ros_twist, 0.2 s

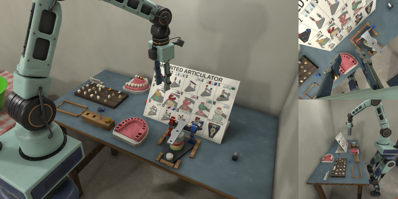R 484 -223 1116, 8 -5 -100, -48 -88 1, 49. Base. Camera -273 -560 1586, 73 39 -56, 47 -88 1

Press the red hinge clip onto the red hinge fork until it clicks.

twist: {linear: {x: 0.000, y: 0.000, z: 0.000}, angular: {x: 0.00, y: 0.00, z: 0.00}}
gripper: {position: 0.049}
cmd_vel: {linear: {x: 0.000, y: 0.000}, angular: {z: 0.00}}
